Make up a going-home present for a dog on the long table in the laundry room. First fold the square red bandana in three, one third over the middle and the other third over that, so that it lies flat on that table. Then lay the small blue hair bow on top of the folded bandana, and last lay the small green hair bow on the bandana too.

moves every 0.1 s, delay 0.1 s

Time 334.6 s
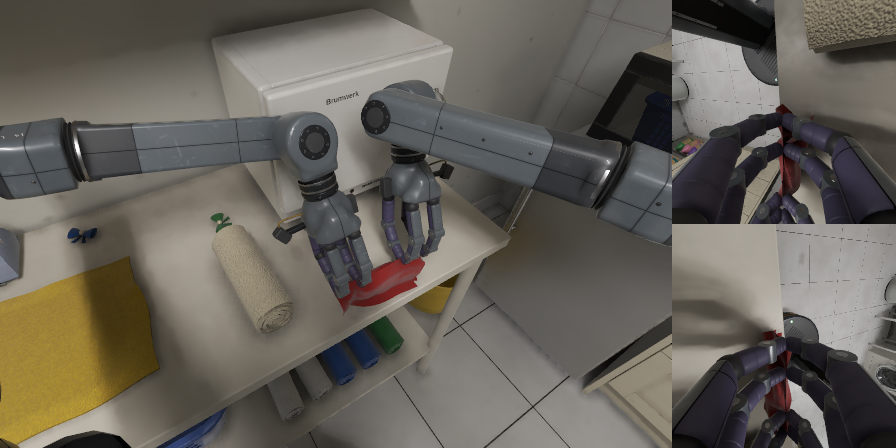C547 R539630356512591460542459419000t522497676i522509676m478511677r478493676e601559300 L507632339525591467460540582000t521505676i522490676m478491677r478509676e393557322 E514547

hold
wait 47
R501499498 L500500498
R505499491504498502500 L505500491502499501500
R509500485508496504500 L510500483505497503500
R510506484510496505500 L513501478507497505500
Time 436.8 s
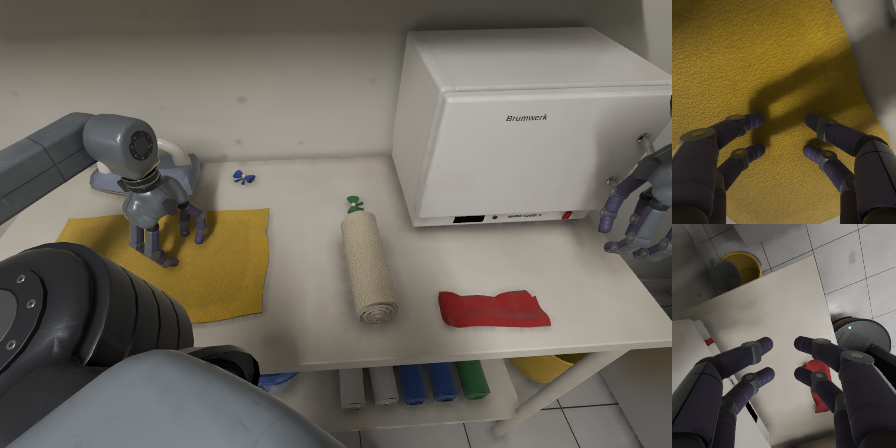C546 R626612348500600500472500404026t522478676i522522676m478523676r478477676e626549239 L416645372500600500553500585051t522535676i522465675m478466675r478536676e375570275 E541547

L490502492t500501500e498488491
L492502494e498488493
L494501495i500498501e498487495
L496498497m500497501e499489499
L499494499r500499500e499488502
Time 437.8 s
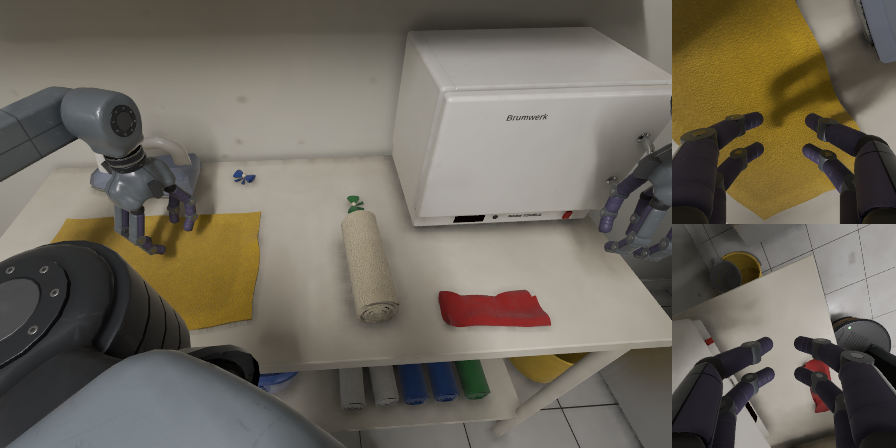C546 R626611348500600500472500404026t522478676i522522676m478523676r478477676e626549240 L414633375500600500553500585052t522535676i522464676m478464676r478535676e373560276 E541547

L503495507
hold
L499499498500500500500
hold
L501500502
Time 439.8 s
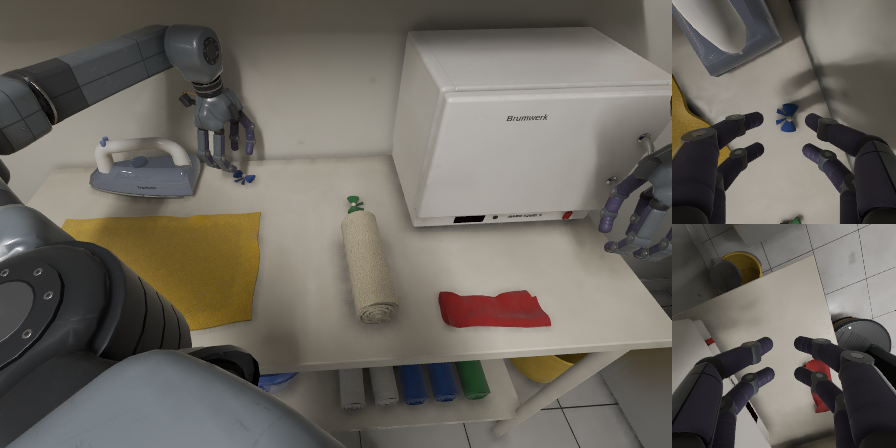C547 R626612348500600500472500404026t522478676i522522676m478523676r478477676e626549239 L438629431504600509541491591052t522535676i522464676m478464676r478535676e392555329 E541547

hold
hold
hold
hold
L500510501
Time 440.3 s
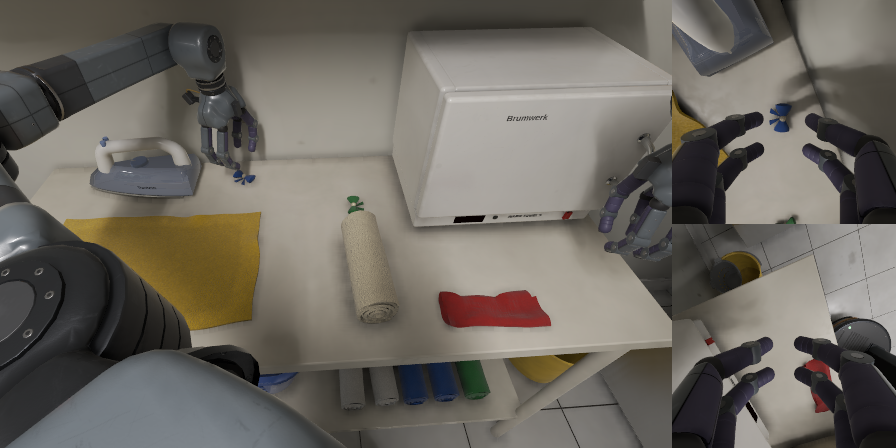C546 R626612348500600500472500404026t522478676i522522676m478523676r478477676e626549239 L440629434504599510540489591052t522535676i522464676m478464676r478535676e394555332 E541547

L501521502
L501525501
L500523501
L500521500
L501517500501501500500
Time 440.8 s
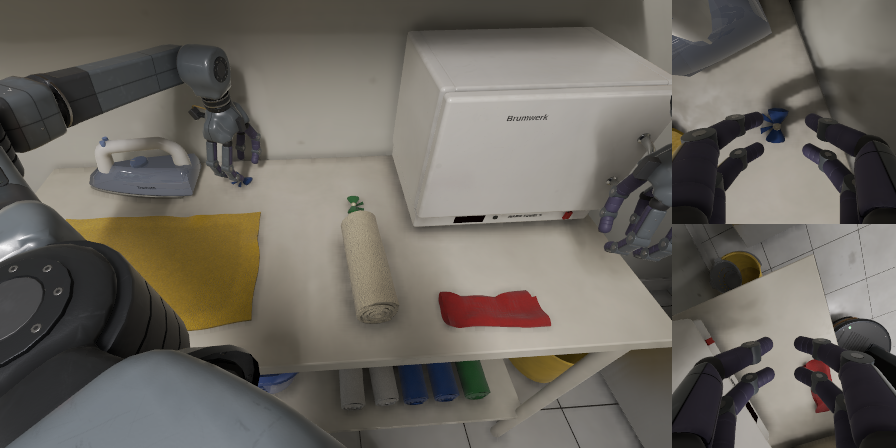C547 R626612348500600500472500404026t522478676i522522676m478523676r478477676e626549239 L440640435504599509540490591052t522535676i522464676m478464676r478535676e395555333 E541547

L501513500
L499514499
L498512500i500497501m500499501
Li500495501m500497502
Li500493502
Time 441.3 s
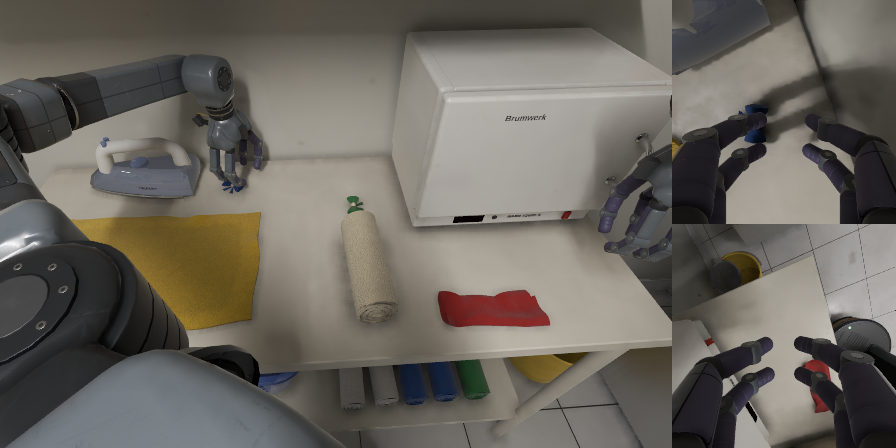C546 R626612348500600501472501404026t522478676i522522676m478523676r478477676e626549240 L440643436504599510541490590047t522535676i522469674m478468674r478535676e396555335 E541547

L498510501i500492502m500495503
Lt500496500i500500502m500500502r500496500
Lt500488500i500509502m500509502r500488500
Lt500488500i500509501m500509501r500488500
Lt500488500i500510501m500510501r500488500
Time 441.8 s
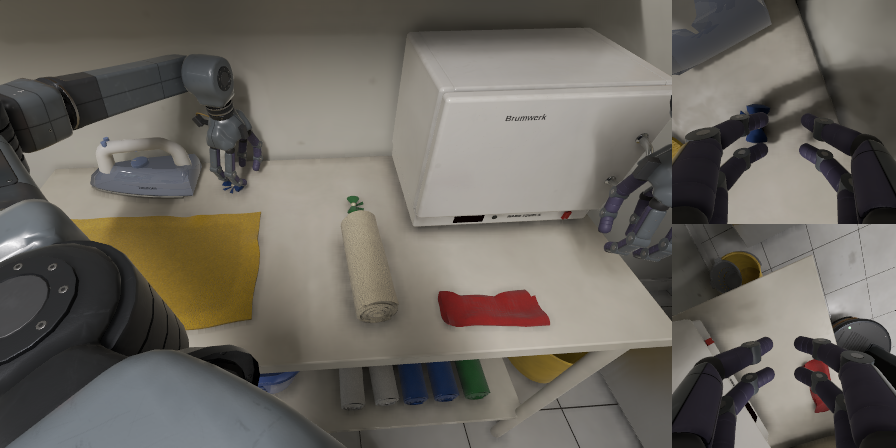C546 R626612348500600501472501404026t522478676i522522676m478523676r478477676e626549240 L440643435504600509541490591040t522530676i522471675m478469675r478531676e396555335 E541547

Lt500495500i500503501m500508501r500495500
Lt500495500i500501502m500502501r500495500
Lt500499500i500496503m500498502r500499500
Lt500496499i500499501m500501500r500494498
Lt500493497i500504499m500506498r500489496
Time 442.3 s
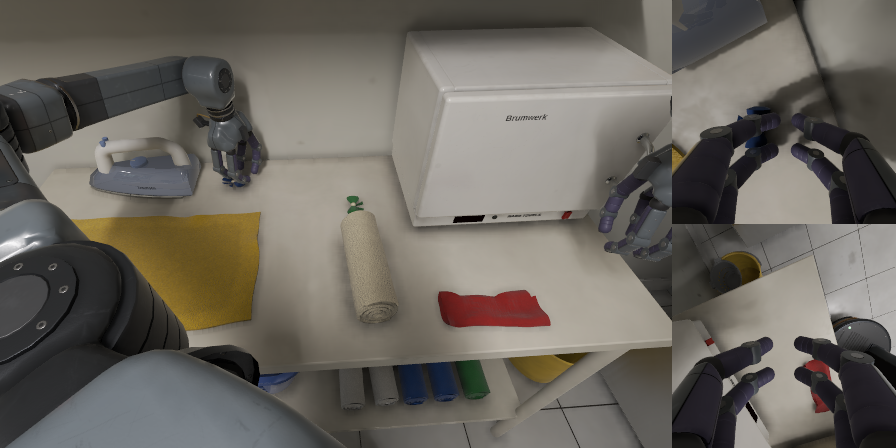C546 R626612348500600500472500404026t522478676i522522676m478523676r478477676e626549239 L440644436504599510541489590013t522518676i522486673m478484674r478519676e396555335 E541547

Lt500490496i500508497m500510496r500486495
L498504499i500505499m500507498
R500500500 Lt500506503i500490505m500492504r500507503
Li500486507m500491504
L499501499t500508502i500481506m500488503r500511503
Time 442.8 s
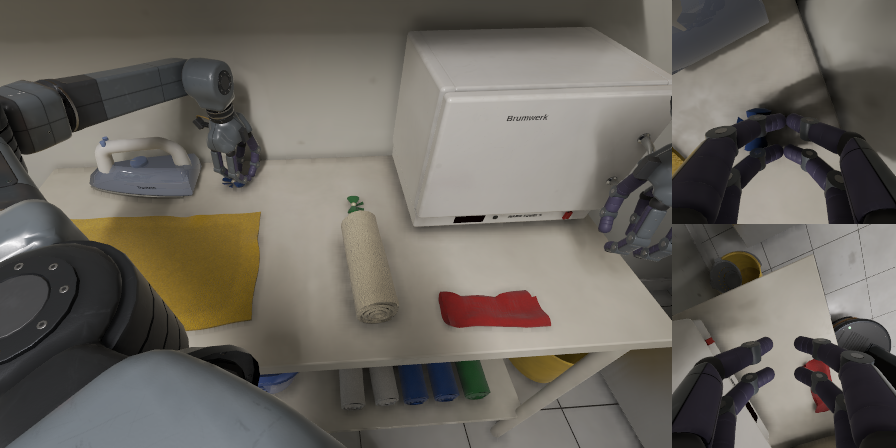C547 R626612348500600500472500404026t522478676i522522676m478523676r478477676e626549239 L440645435504599510541489590000t522511674i522493671m478491673r478509673e396555334 E541547

L499496499t500513500i500472504m500481502r500515501
L499488499t500518500i500466501m500480501r500519501
L499483499i500481499m500486500
L499482498i500497499
L498482496i500506499
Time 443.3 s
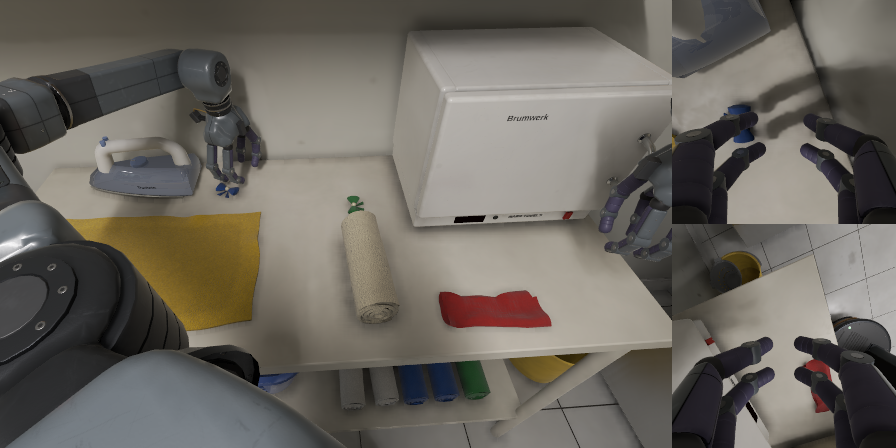C547 R626612348500600500472500404026t522478676i522522676m478523676r478477676e626549239 L440640435504599510541489590058t522534676i522457676m478465676r478533676e395555333 E541547

R500500500 L495484494i500507500e494503492
L493487492e493505489
L491490490i500502500
L491491490
L492493490
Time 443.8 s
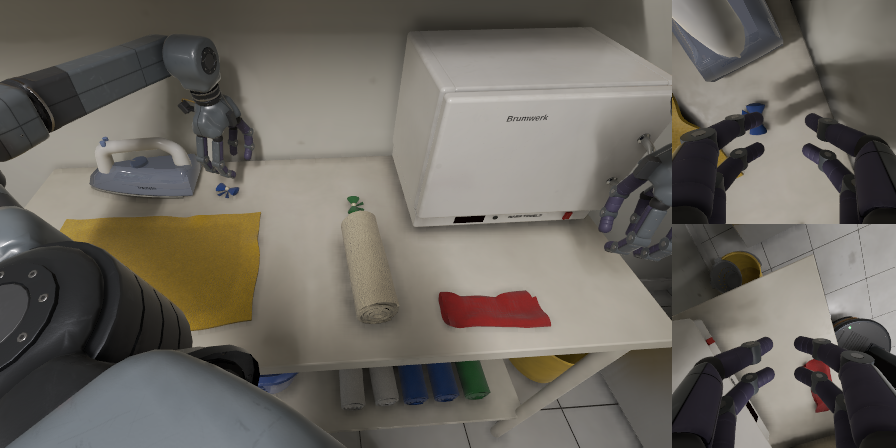C547 R626612348500600500472500404026t522478676i522522676m478523676r478477676e626549239 L437633431504599511541489590052t522535676i522464676m478464676r478535676e391556328 E541547

L496495494
hold
hold
L497507493496499502500
L494514486492498504500
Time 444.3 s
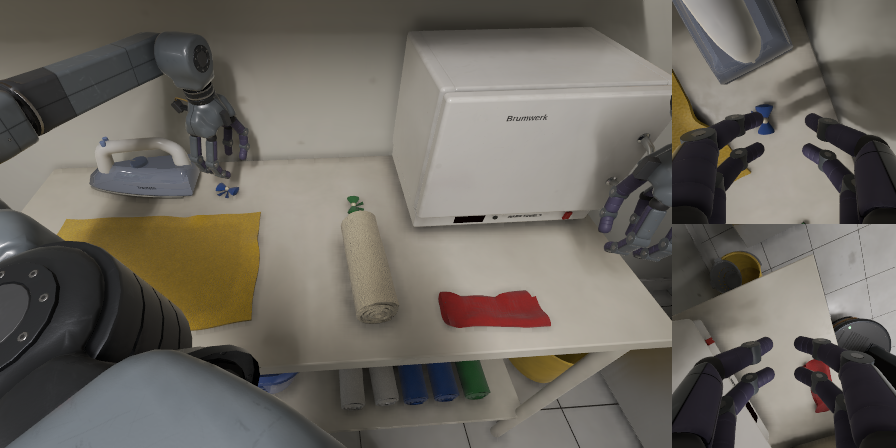C547 R626612348500600500472500404026t522478676i522522676m478523676r478477676e626549239 L434631428504599509541490591052t522535676i522464676m478464676r478535676e389556325 E541547

L494519486492497504500
L495522489494498504500
L497521493497499502500
L499519497
L500516499
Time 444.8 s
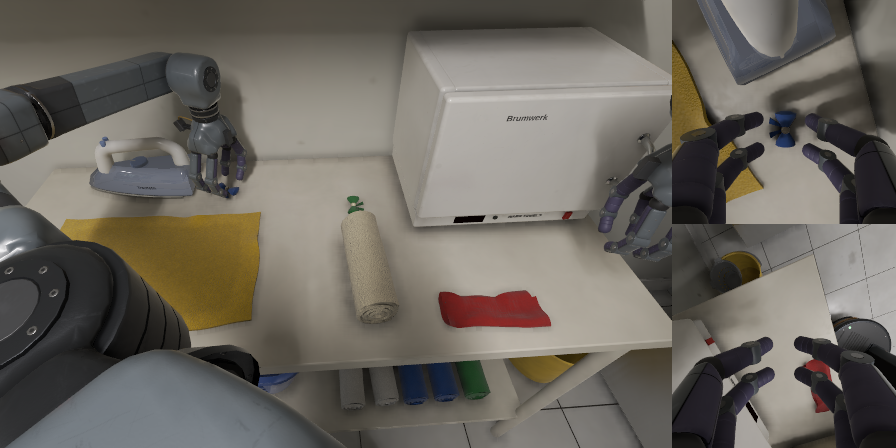C547 R626612348500600500472500404026t522478676i522522676m478523676r478477676e626549239 L431642422498600499538502592052t522535676i522464676m478464676r478535676e391556327 E541547

L500512499
hold
L500502500r500501500
hold
hold
Lt500496500i500505500m500504500r500497501
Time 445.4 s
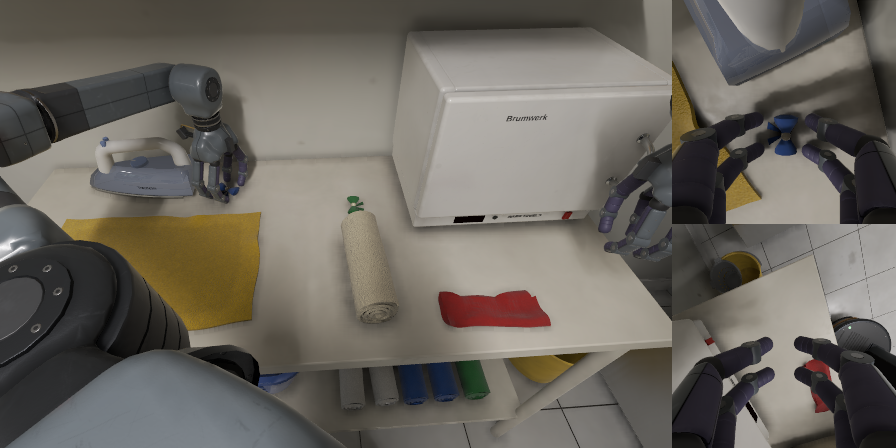C546 R626612348500600500472500404026t522478676i522522676m478523676r478477676e626549239 L431646422498600499538501592052t522535676i522464676m478464676r478534675e391556328 E541547

Lt500488500i500512500m500512500r500489501
Lt500488500i500512500m500512500
Lt500489500i500511500m500512500r500488500
Lt500498499i500505499m500503499r500496499
Lt500495497i500509496m500507497r500493497
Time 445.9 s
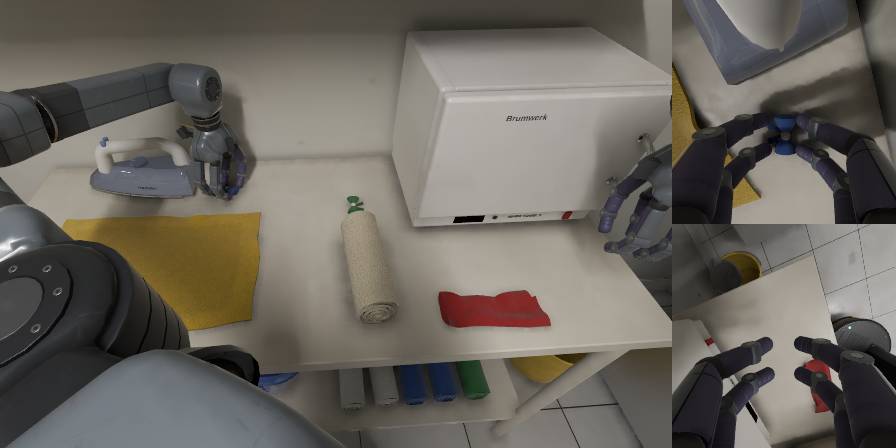C546 R626612348500600500472500404026t522478676i522522676m478523676r478477676e626549239 L432646422498600499538501592031t522524677i522474677m478475676r478526676e391556328 E541547

Lt500492497i500513495m500510496r500490496
Lt500492497i500511496
hold
Lt500494498i500509497m500507498
hold
L500498499
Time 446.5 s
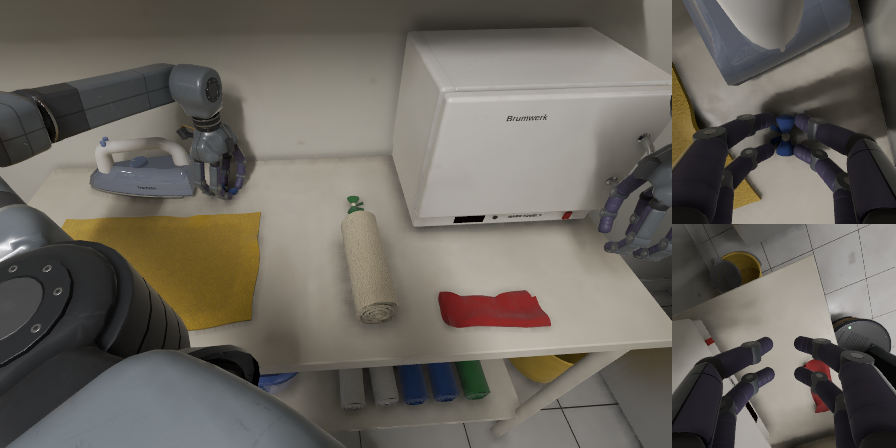C547 R626612348500600500472500404026t522478676i522522676m478523676r478477676e626549239 L431647422498600499538502592024t522522675i522478675m478479675r478522674e391556328 E541547

L500489499
L501478499
L504467496
L509462489e494503491
L519470477500498500500e492505488
